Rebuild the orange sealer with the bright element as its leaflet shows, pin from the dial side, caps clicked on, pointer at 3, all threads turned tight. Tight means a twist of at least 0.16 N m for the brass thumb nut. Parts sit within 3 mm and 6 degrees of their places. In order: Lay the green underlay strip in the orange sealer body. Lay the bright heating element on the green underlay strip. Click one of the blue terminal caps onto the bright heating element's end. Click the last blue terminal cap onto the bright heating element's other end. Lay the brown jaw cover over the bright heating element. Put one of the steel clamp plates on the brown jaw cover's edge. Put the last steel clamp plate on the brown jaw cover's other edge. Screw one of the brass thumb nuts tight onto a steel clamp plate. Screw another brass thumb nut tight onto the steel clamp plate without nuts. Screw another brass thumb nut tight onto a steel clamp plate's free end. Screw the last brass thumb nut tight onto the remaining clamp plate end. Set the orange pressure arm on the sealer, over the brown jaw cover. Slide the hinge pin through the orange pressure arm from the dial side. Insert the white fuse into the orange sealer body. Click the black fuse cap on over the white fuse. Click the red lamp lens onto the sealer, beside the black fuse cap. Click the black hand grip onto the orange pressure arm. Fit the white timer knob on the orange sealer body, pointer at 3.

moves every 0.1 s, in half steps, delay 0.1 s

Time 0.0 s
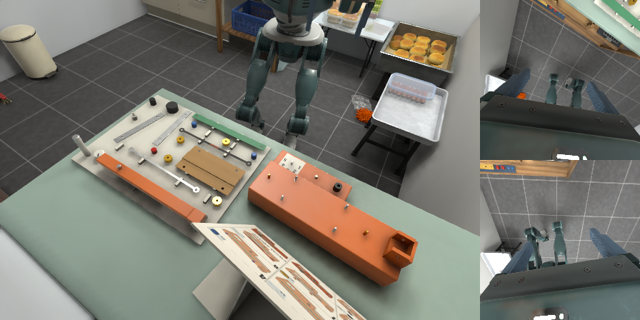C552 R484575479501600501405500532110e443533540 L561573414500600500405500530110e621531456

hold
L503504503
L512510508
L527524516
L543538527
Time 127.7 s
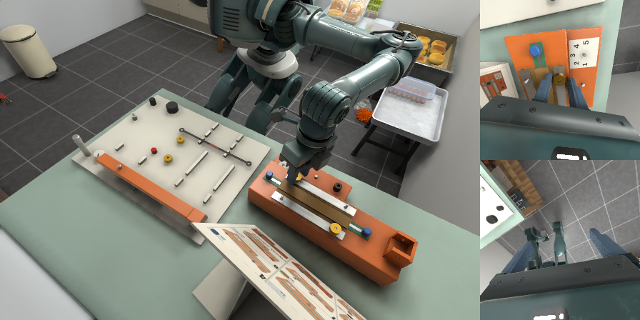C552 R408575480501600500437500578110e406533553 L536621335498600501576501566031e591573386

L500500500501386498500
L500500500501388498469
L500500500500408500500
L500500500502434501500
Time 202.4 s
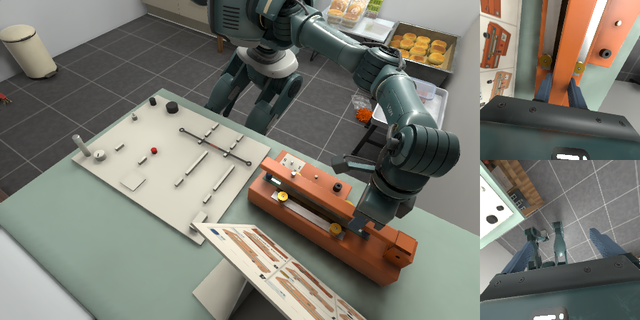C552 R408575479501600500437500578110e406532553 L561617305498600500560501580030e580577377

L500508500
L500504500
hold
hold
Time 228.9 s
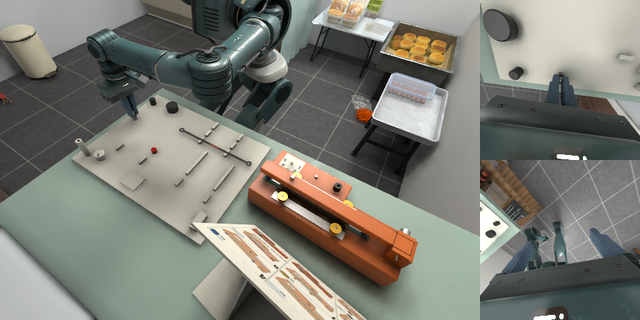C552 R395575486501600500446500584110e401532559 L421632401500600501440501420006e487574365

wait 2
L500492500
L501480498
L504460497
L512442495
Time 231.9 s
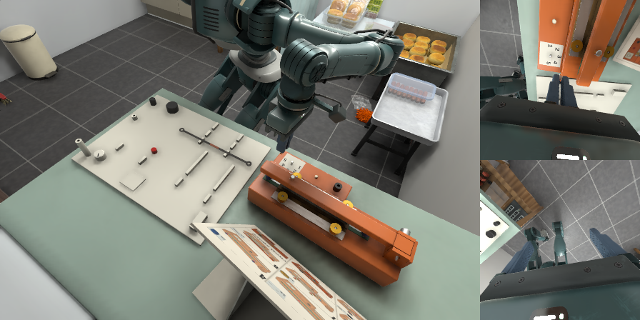C552 R395575486501600500446500584110e401532559 L530611348499600501436500423006e586574394

L595510454
L594516456
L588520460498502499500
L575522464
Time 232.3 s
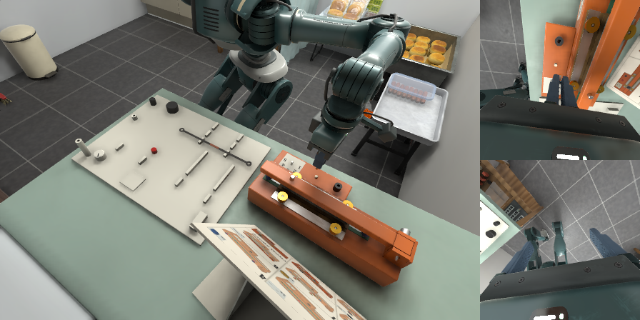C552 R395575486501600500446500584110e401532559 L550613338498600501436500423006e589569401

L550524476500502500500
L528522485
L510512494
hold
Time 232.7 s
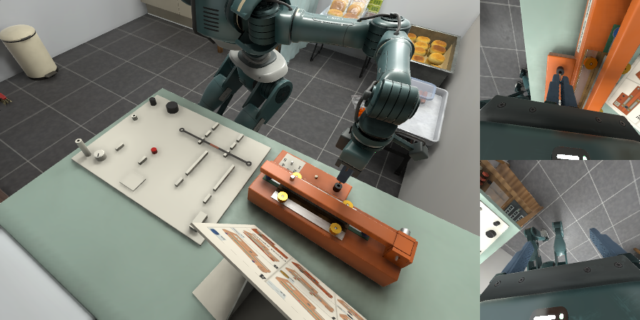C552 R395575486501600500446500584110e401532559 L561618332498600501435499424006e590569401

hold
L500500500
hold
L497504501499500497500
L494506504498500495500
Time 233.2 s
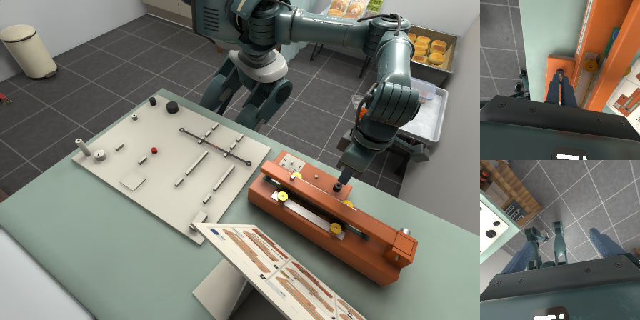C552 R395575486501600500446500584110e401532559 L562619332498600500435499424006e590570401

L494508504
L497510501e499506497
L500512500e502510501
L500512500
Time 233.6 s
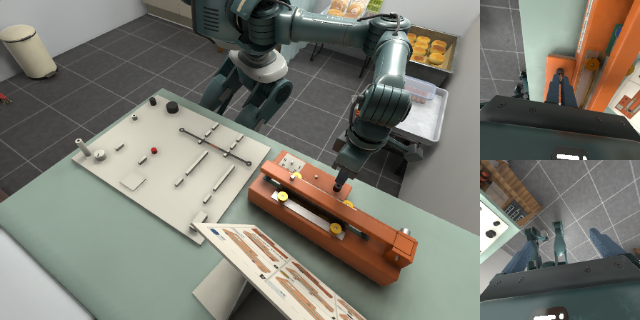C552 R395575486501600500446500584110e401532559 L561620332500600500435500424006e590570401

L500514500
R501500498 L500500500
hold
hold
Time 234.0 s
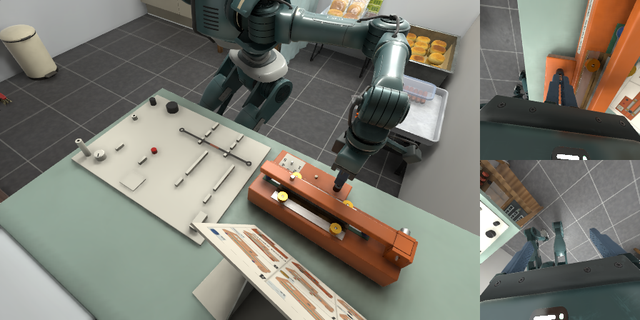C552 R395575486501600500446500584110e400532559 L561621332500600499435500424006e590570401

hold
hold
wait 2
L500502500
hold
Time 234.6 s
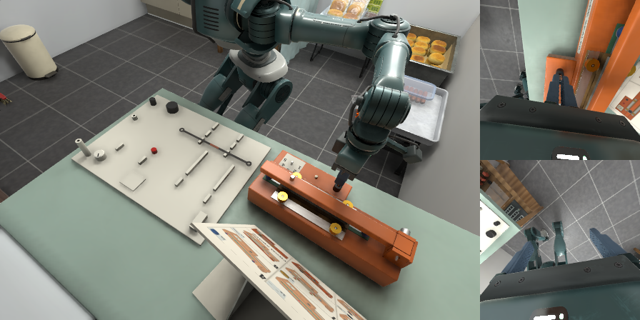C552 R395575486501600500446500584110e401532559 L561621332500600500435500424006e590570401

L502504501
hold
L500504500
hold
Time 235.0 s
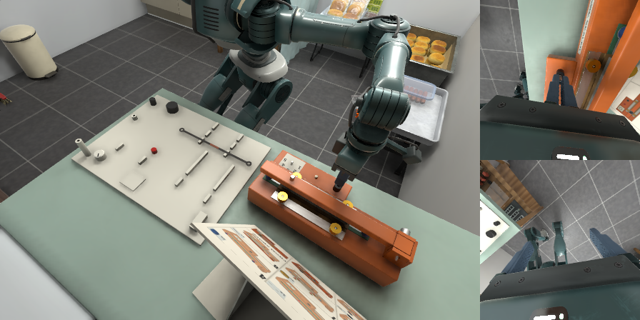C552 R395575486501600500446500584110e401532559 L561621332500600500435500424006e590570401

L500504500
hold
L500504500
hold
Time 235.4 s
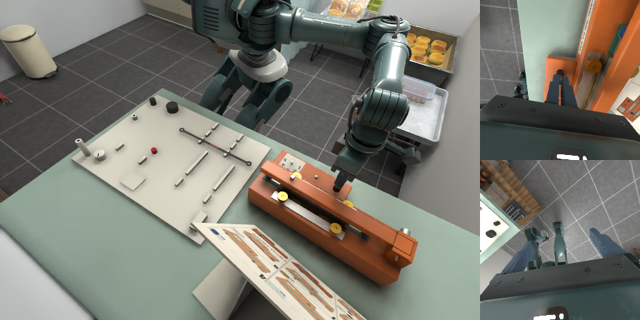C552 R395575486501600500446500584110e401532559 L561622332500600500435500424006e590570401

L500504500
hold
L500504500
hold
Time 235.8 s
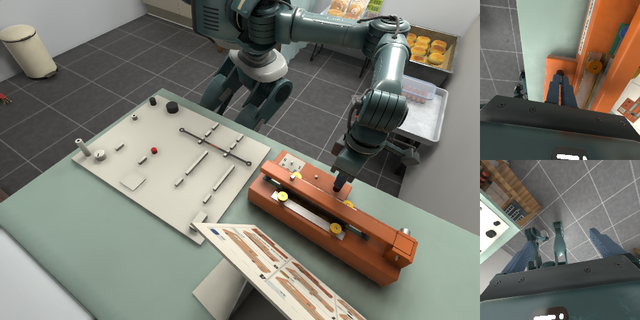C552 R395575486501600500446500584110e401532559 L561623332500600500435500424006e590570401

L500502500
L500502500
L500504500
L500504500
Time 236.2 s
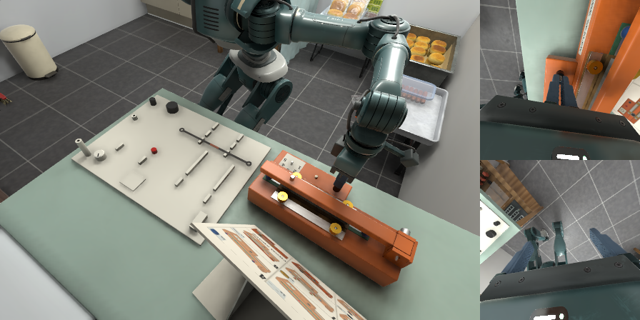C552 R395575486501600500446500584110e401532559 L561624332500600500435500424006e590570402

L500504500
hold
L500502500
L500504500
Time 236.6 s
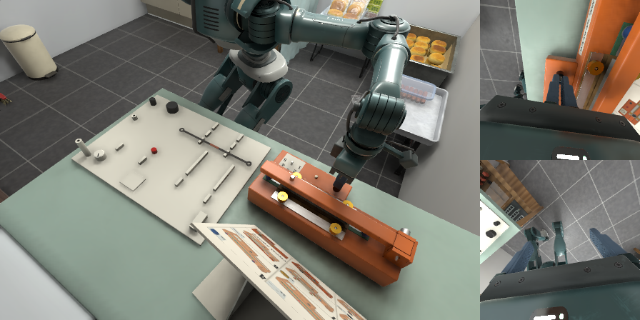C552 R395575486501600500446500584110e401532559 L561624332500600500435500424006e590570402

hold
L500504500
hold
L500504500
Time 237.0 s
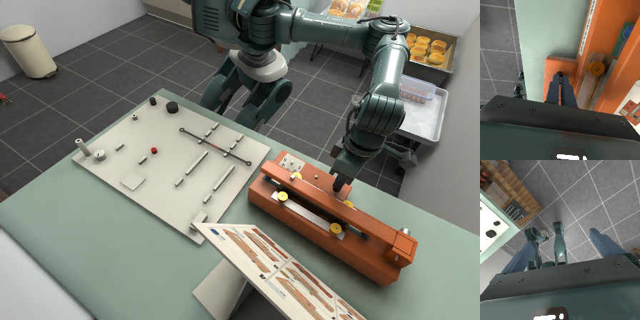C552 R395575486501600500446500584110e401532559 L561625332500600500435500424006e590571402

hold
L500504500
R500500500
hold
L501504498
L498504499
L499504502
hold
L502504501
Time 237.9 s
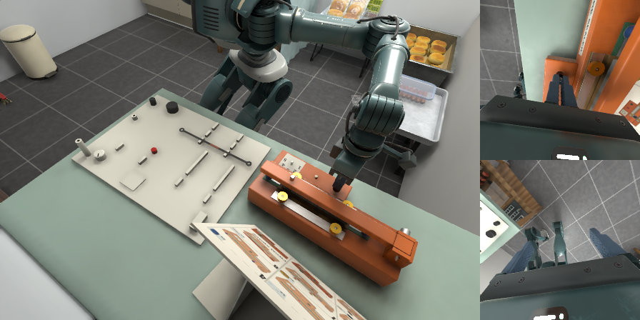C552 R395575486501600500446500584110e401532559 L561625332500600499435500424006e590570402

hold
L504504502
hold
L503504499
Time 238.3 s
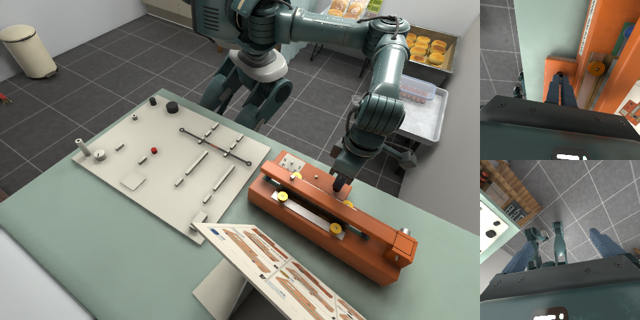C552 R395575486501600500446500584110e401532559 L561625332500600499435500424006e590570402

L500504496
hold
L498504499
L496504500
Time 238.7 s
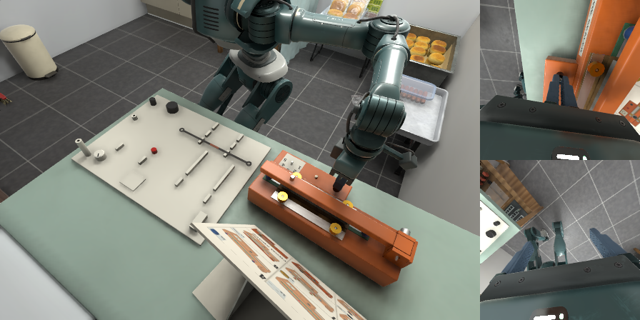C552 R395575486501600500446500584110e401532559 L561625332500600500435500424006e590570401

hold
L496502500
L495504502
L494504504
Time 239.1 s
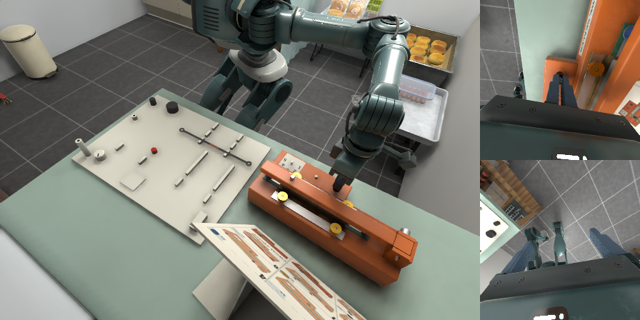C552 R395575486501600500446500584110e401532559 L561625332501600500435500424006e590570401

L495504504
L497502505
hold
L499504502
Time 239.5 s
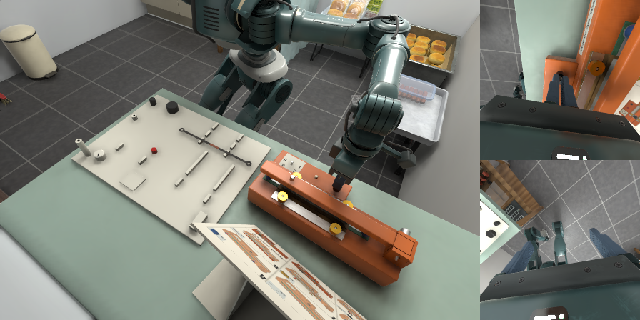C552 R395575486501600500446500584110e401532559 L561625332501600499435500424006e590570402

L500504500
L503504499
hold
hold
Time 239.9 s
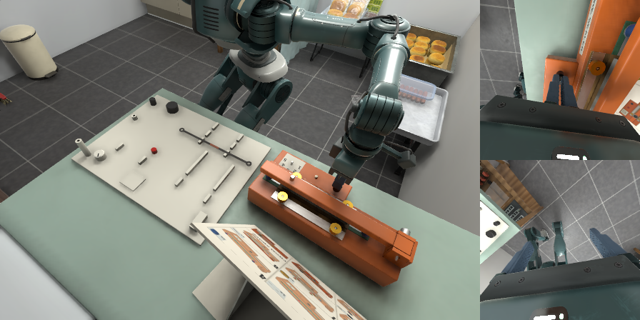C552 R395575486501600500446500584110e401532559 L561625332500600499435500424006e590570402

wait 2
L504502500
hold
L506504501
L507504499
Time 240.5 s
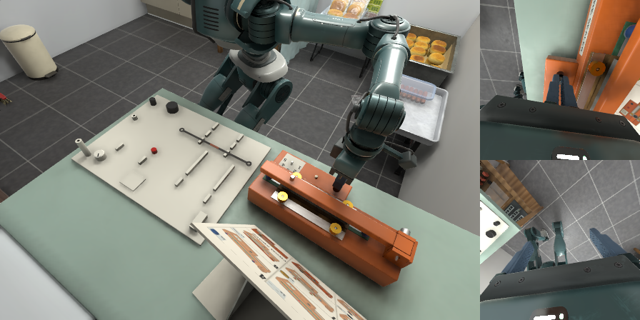C552 R395575486501600500446500584110e401532559 L561625332500600500435500424006e590570402

L505504498
L505504498
hold
L506504496
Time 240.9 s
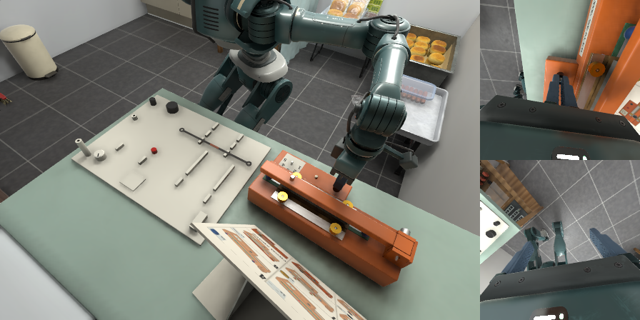C552 R395575486501600500446500584110e401532559 L561625332500600500435500424006e590570402

L507504495
L505504494
L502504496
L501502498
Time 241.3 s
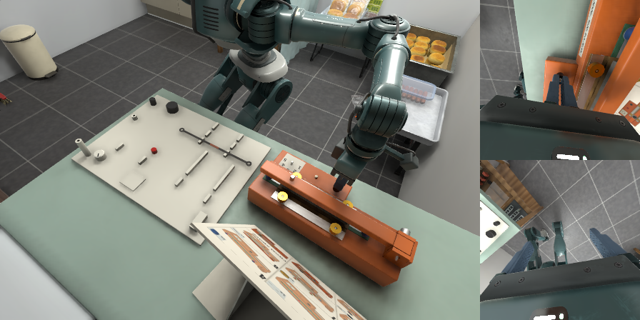C552 R395575486501600500446500584110e401532559 L561625332500600500435500424006e590570401

L498498499500500500500
L497496501
L497498501
L499502502
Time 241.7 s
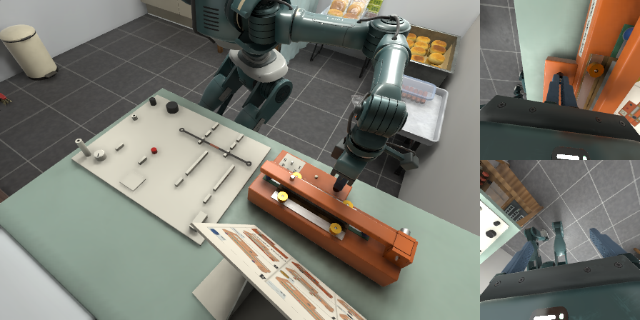C552 R395575486501600500446500584110e401532559 L561625332500600500435500424006e590570401

L499504502
L499504502
L497504501
hold
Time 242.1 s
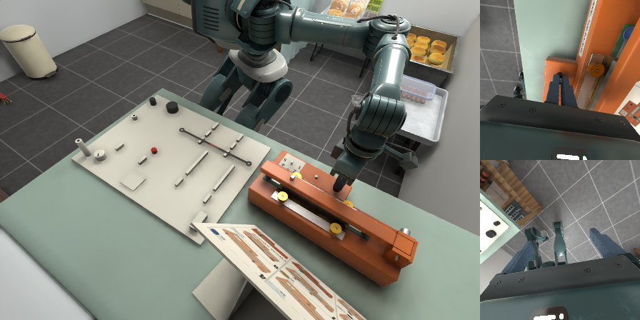C552 R395575486501600500446500584110e401532559 L561625332500600500435500424006e590570401

L500504500
L500504500
L494504499
L491504500
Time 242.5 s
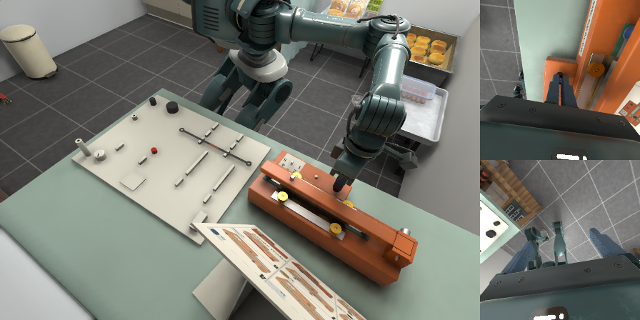C552 R395575486501600500446500584110e401532559 L561625332500600500435500424006e590570401

L490504502
L490502502
hold
L495504502
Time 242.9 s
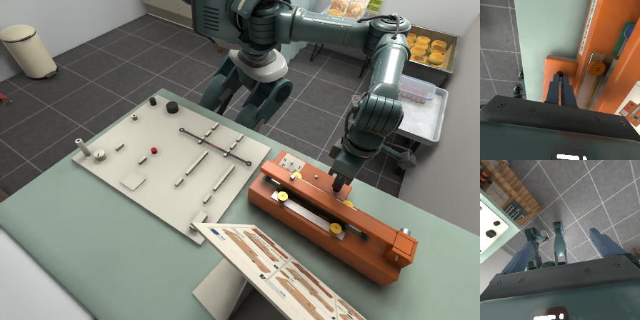C552 R395575486501600500446500584110e401532559 L561625332501600500435501424006e590570401

L497502501
L500500500
L501496498
L503496499500500500500
L503500499
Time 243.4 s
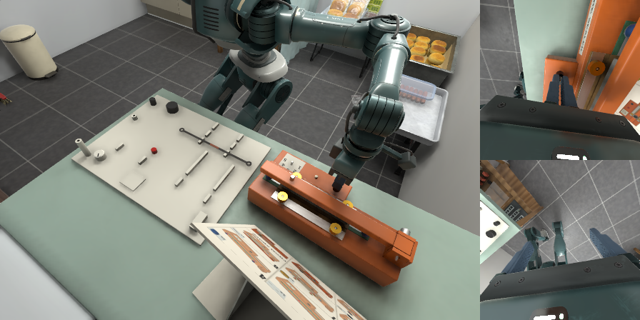C552 R395575486501600500446500584110e401532559 L561625332500600500435500424006e590570401

L503504499
hold
L501504498
L501504498
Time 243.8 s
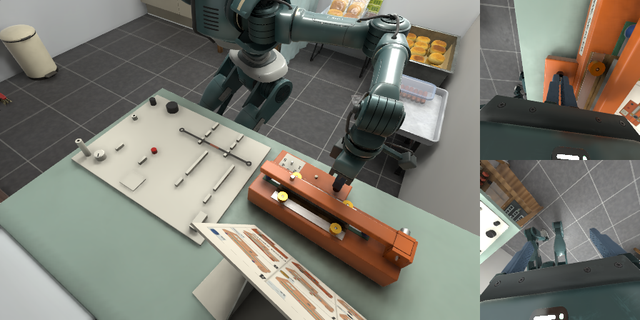C552 R395575486501600500446500584110e401532559 L561625332500600500435500424006e590570401

L501506498
hold
L500504500
hold
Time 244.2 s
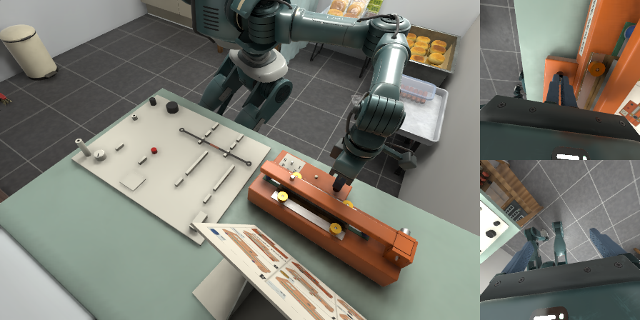C552 R395575486501600500446500584110e401532559 L561625332500600500435500424006e590570401

L504504497
L505504494
L503504495
L500504496
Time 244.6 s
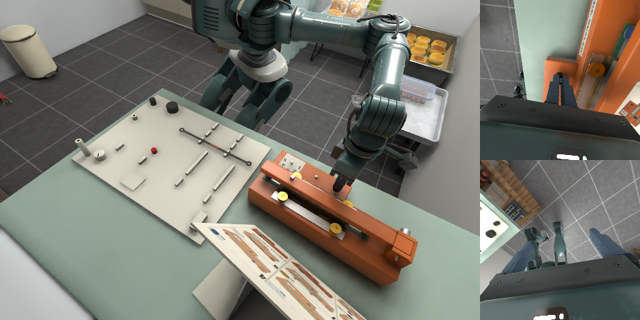C552 R395575486501600500446500584110e401532559 L561625332500600501435500424006e590570401

L499502497
L498500499
L498498499
L499496502
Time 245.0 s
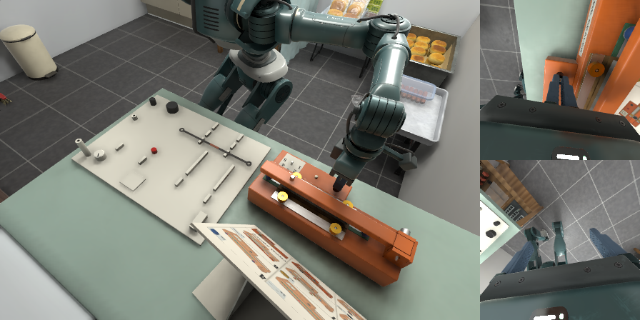C552 R395575486501600500446500584110e401532559 L561625332500600500435500424006e590569401

L499498502
L499502502
L500504500
L500504500
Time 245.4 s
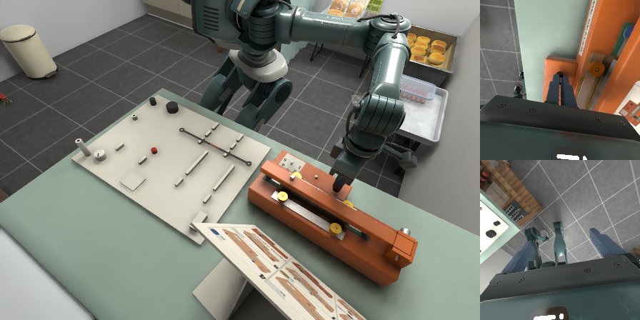C552 R395575486501600500446500584110e401532559 L561625332500600500435500424006e590569401

L500504500
hold
L500506500
L500504500
hold
L499504502
L498504504
hold
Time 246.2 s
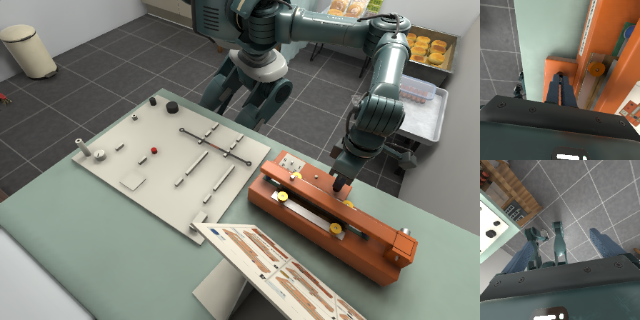C552 R395575486501600500446500584110e401532559 L561625332500600500435500424006e590569401

L497504505
L499504506
L499504506
L501502507
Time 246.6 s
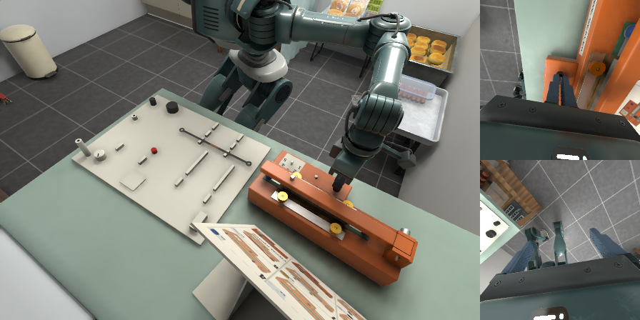C552 R395575486501600500446500584110e401532559 L561625332500600499435499424006e590569402

L499500506
L500498504
L500496500
L500498500
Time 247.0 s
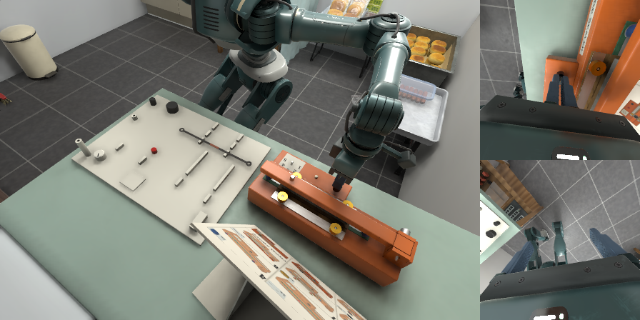C552 R395575485501600500446500584110e401532559 L561625332500600499435500424006e590569402

hold
L500504500
L500504500
L500504500
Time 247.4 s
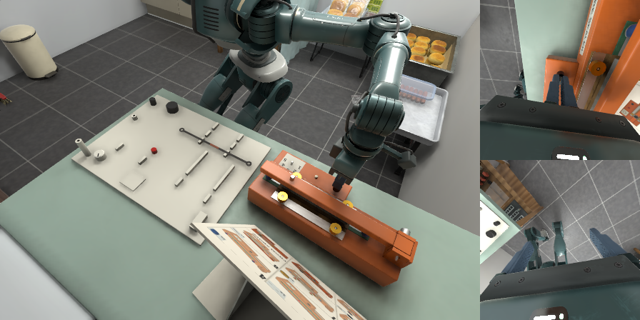C552 R395575486501600500446500584110e401532559 L561625332500600500435500424006e590569402

L500504500
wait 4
L501504498
L502504501
hold
L503504504
L505504503
